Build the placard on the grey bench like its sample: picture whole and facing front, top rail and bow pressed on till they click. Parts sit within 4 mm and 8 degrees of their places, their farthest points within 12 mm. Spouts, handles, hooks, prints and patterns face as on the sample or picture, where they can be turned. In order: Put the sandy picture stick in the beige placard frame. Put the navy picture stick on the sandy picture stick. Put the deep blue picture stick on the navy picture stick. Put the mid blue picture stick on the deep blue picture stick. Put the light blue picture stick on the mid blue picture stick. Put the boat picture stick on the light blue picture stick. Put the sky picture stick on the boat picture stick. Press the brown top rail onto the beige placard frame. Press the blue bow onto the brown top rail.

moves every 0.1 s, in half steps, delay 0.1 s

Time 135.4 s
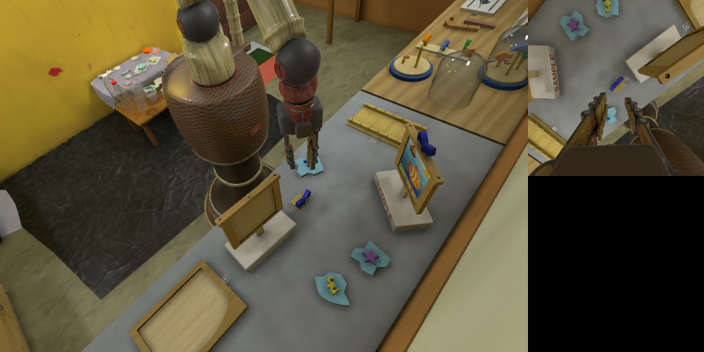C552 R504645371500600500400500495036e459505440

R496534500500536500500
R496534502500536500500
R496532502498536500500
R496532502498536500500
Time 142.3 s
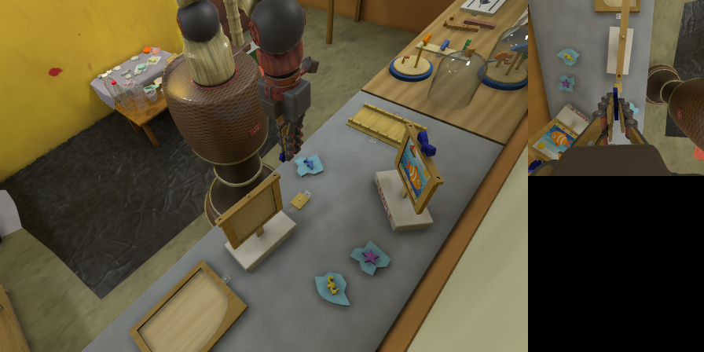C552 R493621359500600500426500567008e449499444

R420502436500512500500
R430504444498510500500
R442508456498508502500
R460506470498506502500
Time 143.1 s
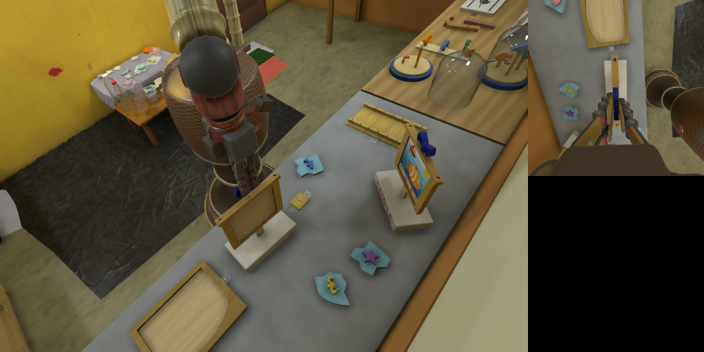C552 R471623341500600500434500575010e444502434

R498500504500500502495
R500500504498500500494
hold
R498498504500500500500
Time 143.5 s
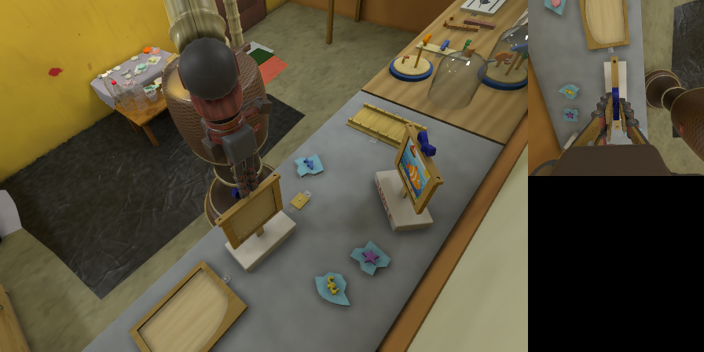C552 R471623341500600500434500575012e444502434

hold
hold
hold
hold
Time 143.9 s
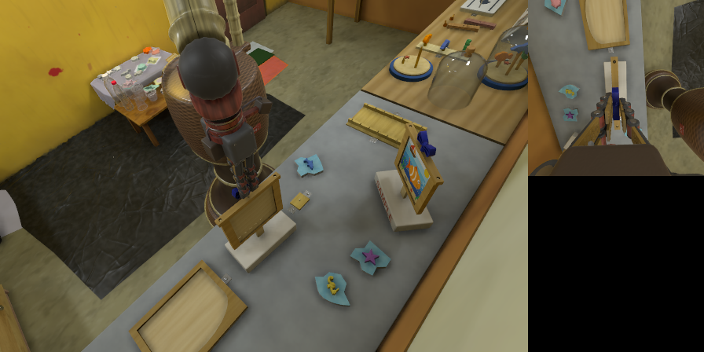C552 R471623341500600500434500575013e444502434

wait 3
R500504504
R500508504
R500512504
R498510504
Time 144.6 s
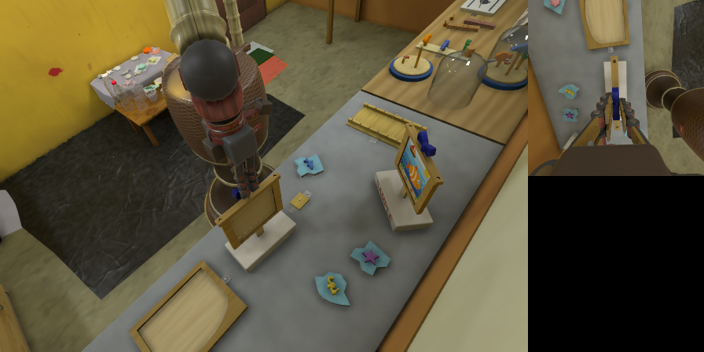C552 R471625341500600500434500575013e445503433

R498510504
R498510504
R498508504
R500506504
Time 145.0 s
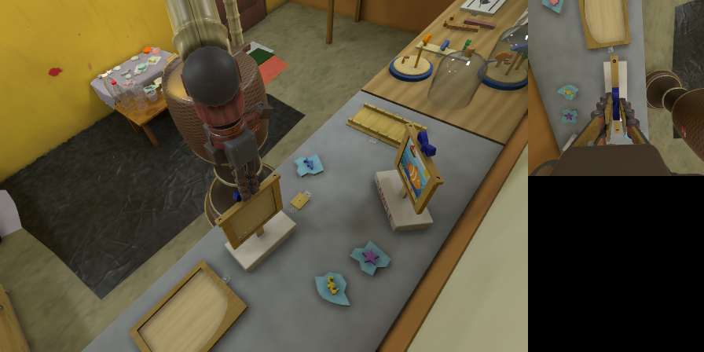C552 R471627341500600500434500575013e445504433

hold
hold
hold
R498506504
R498514506
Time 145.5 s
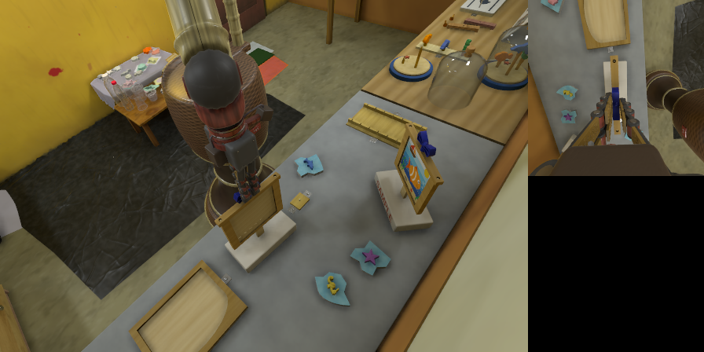C552 R471628341499600500434500575013e445504432

R498522508
R498532510
R498540512
R498548512
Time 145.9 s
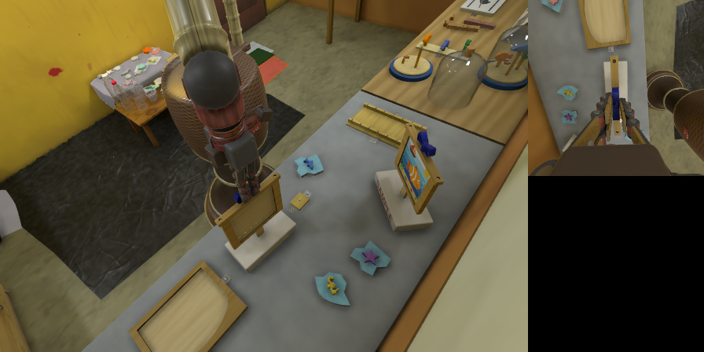C552 R471628341500600499434501575013e445504432

R496552514
R496554514
R496554514504500502500
hold
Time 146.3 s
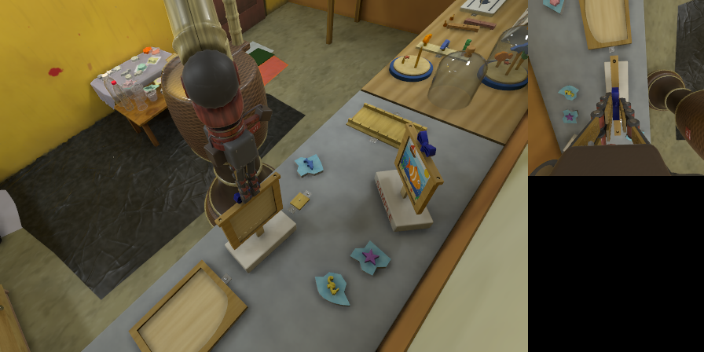C552 R471628341501600498434502575013e445504432

hold
R498542512
R498530510
R498516508
R500504506
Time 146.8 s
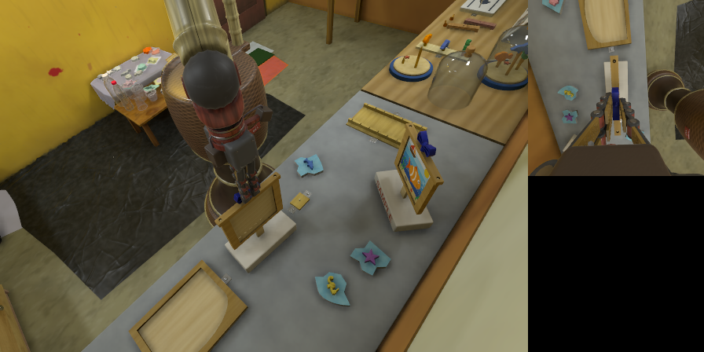C552 R471628341500600499434501575013e445504432

R500498504
R498496506
hold
hold
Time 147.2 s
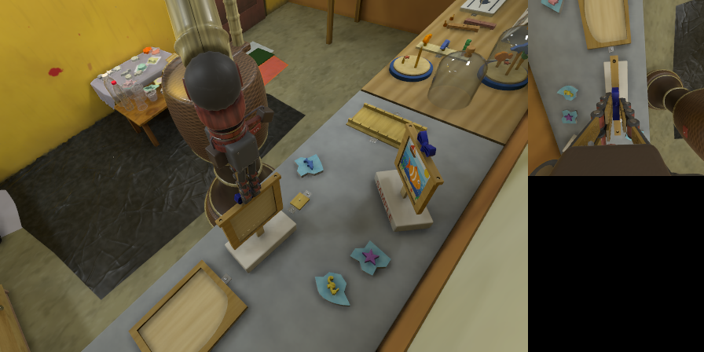C552 R471628341500600499434500575013e445504433

hold
hold
R500494502502500500521
hold
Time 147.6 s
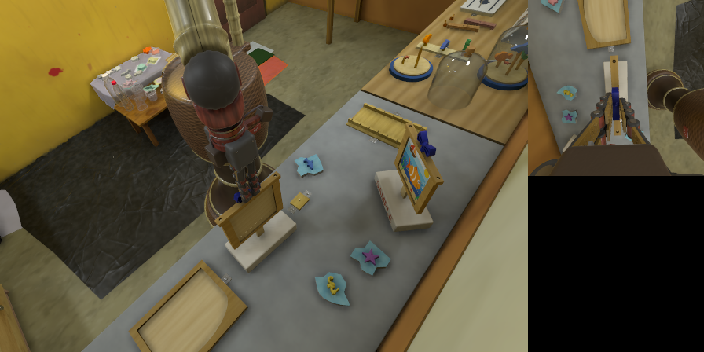C552 R471628341500600499434501575013e445504433

hold
hold
hold
hold
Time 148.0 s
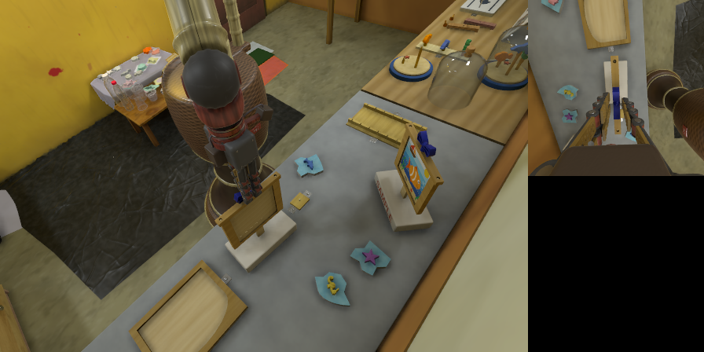C552 R471628341500600500434500575032e445504433

hold
hold
R498498504
R498488504
R498474504
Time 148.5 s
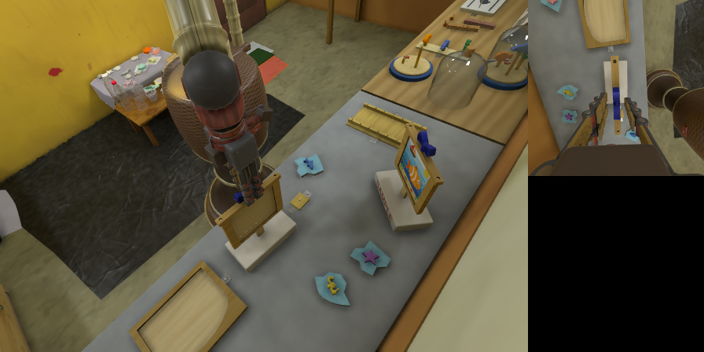C552 R471627341500600500434500575034e445504433

R496452506
R494438508
R484442520
R470456534
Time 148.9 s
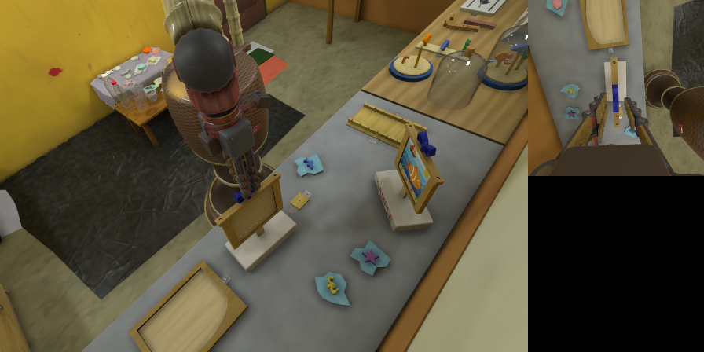C552 R471617342500600500434500575034e443499439

R454474554
R442484566
R442492566
R452492556
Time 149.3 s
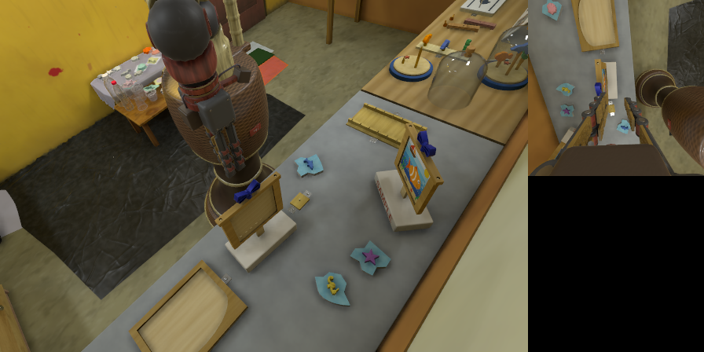C552 R460612354501600500434501575034e437494452

R464496540
R476498526
R486500516
R492498510
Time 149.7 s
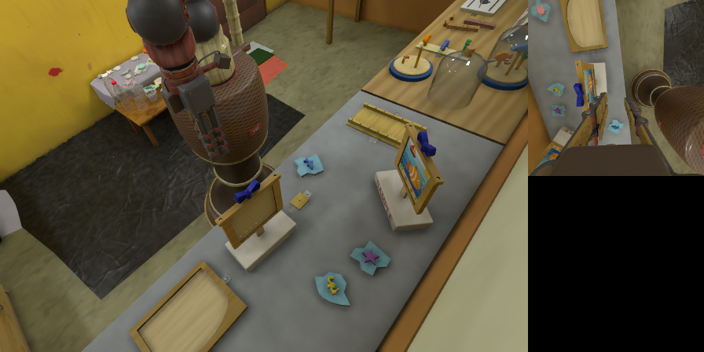C552 R454611361500600500434501575034e435493457

hold
hold
hold
hold
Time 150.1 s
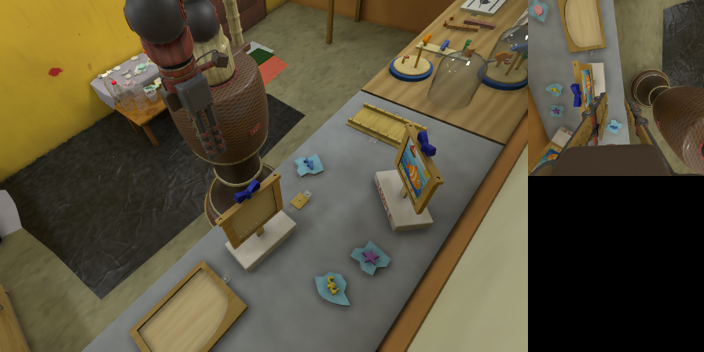C552 R453611362500600500434500575034e435493457

hold
hold
hold
hold
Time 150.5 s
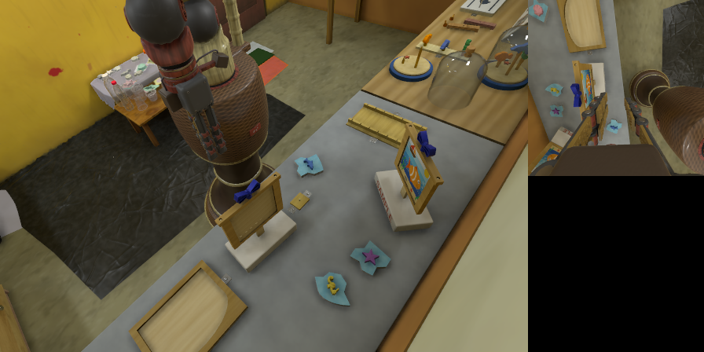C552 R453611362500600500434500575034e435493457

hold
hold
hold
hold
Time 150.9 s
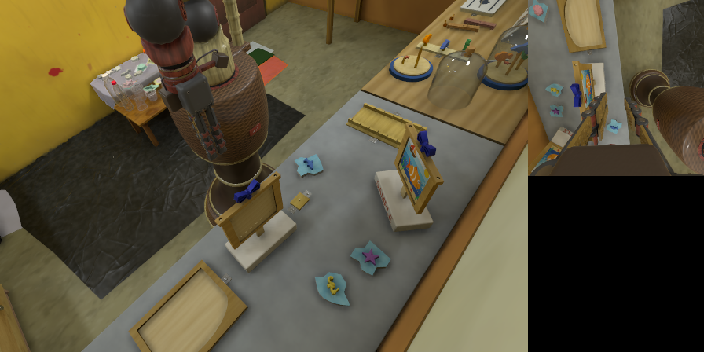C552 R453611362500600500434500575034e435493457

done
